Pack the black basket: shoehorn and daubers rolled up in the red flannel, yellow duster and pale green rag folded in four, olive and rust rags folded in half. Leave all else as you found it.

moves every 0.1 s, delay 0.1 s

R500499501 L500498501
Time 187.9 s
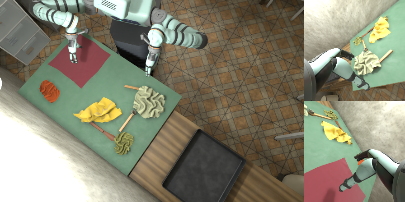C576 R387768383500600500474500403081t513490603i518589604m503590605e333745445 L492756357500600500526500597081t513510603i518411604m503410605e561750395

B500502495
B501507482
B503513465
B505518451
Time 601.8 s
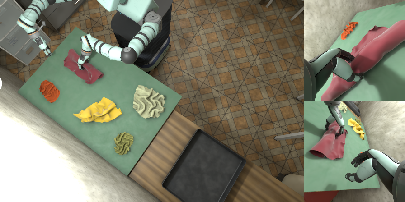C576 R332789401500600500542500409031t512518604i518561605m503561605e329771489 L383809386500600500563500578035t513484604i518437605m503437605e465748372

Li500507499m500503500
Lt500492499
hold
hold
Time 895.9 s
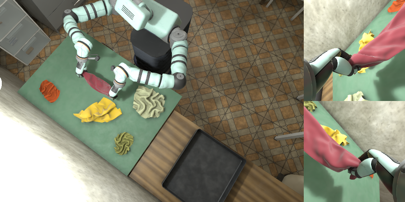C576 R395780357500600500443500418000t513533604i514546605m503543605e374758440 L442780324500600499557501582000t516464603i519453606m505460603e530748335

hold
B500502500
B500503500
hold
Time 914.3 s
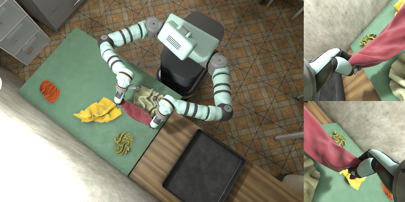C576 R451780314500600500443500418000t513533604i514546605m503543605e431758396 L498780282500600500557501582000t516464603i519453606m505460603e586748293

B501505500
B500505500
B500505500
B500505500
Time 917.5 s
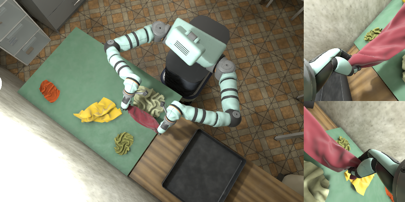C576 R461780306500600500444500417000t513533604i514546605m503543605e440758389 L508780274500600499557501582000t516464603i519453606m505460603e596748286

B500507500
B501508500
B501508500
B500508500
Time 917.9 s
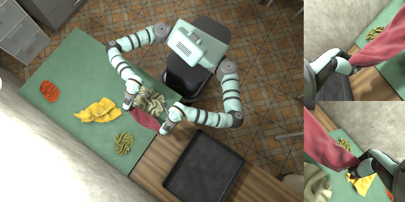C576 R464780304500600500444500417000t513533604i514546605m503543605e443758387 L511780272500600500557501582000t516464603i519453606m505460603e599748284

B500509500
B501510500
B501510501
B500510501
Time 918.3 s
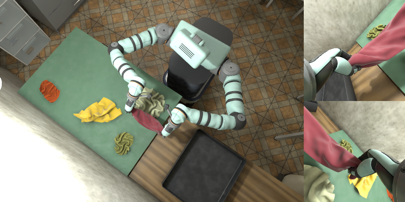C576 R467780302500600500444500417000t513533604i514546605m503543605e446758384 L514780270500600499557501582000t516464603i519453606m505460603e602748281

B500511500
B501511500
B501512500
B500513500
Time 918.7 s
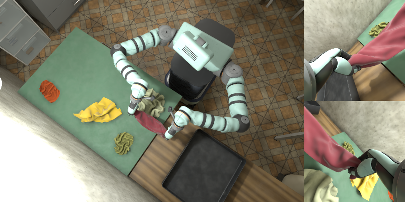C576 R471780299500600500444500417000t513533604i514546605m503543605e450758381 L518780267500600499556501583000t516464603i519453606m505460603e606748278

B500513500
B501513500
B501513500
B501514500
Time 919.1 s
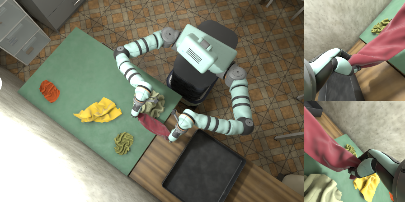C576 R476780295500600500444500417000t513533604i514546605m503543605e455758378 L523780263500600499556501583000t516464603i519453606m505460603e611748275

B501514500
B500514500
B500515501
B501515501
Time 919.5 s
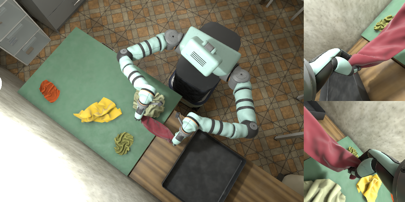C576 R480780292500600500444500417000t513533604i514546605m503543605e460758374 L527781260500600500556501583000t516464603i519453606m505460603e616748271

B501516500
B501516500
B501516500
B501516500
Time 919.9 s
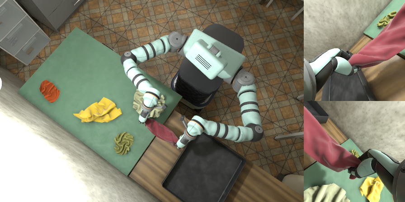C576 R486780287500600500444500417000t513533604i514546605m503543605e465758369 L533780255500600500556501583000t516464603i519453606m505460603e622748266

B500516500
B500517500
B501517500
B501517501
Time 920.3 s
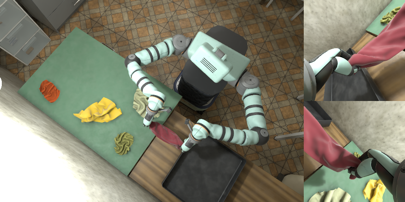C576 R492780283500600500444500417000t513533604i514546605m503543605e471758365 L539780251500600499556501583000t516464603i519453606m505460603e628748262

B501517501
B501517500
B501518500
B501518500
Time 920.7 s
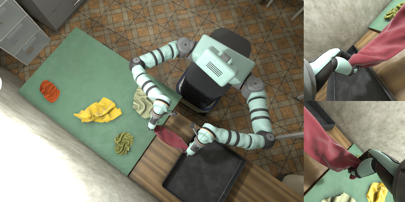C576 R498780278500600500444500417000t513533604i514546605m503543605e477758360 L545780246500600500556501583000t516464603i519453606m505460603e634748257

B501517500
B501517500
B500518500
B500518500
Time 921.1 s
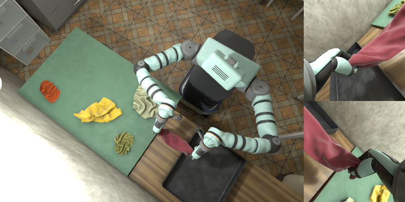C576 R504780273500600500444500417000t513533604i514546605m503543605e484758356 L552780241500600500556501583000t516464603i519453606m505460603e640748253

B501517501
B501517501
B501518500
B501518500
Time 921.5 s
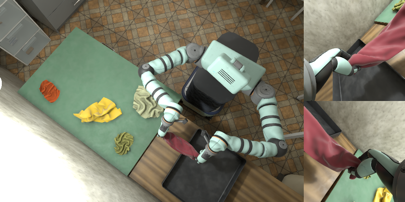C576 R511780268500600500444500417000t513533604i514546605m503543605e490758351 L558780237500600500556501583000t516464603i519453606m505460603e647748248

B501517500
B501517500
B501517500
B501517500
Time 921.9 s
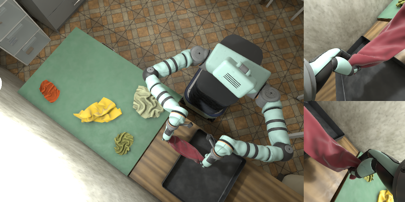C576 R517780264500600500444500417000t513533604i514546605m503543605e496758346 L564780232500600499556501583000t516464603i519453606m505460603e653748244

B501517500
B500517500
B500516501
B501516501
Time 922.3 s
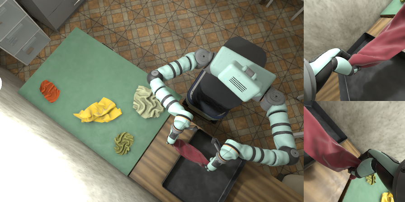C576 R523780259500600500444500417000t513533604i514546605m503543605e502758342 L570781228500600500556501583000t516464603i519453606m505460603e659748239

B501516500
B501515500
B501515500
B501515500
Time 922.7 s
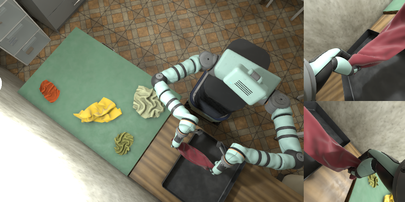C576 R529780255500600500444500417000t513533604i514546605m503543605e508758337 L576780223500600500556501583000t516464603i519453606m505460603e664748235

B500515500
B500514500
B501514500
B501513500
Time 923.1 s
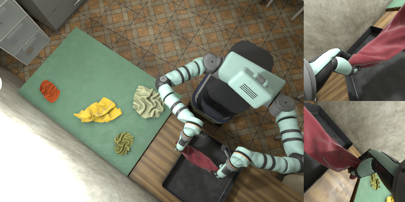C576 R534780251500600500444500417000t513533604i514546605m503543605e513758333 L582780220500600499556501583000t516464603i519453606m505460603e670748231

B501513500
B501513501
B500512500
B500512500
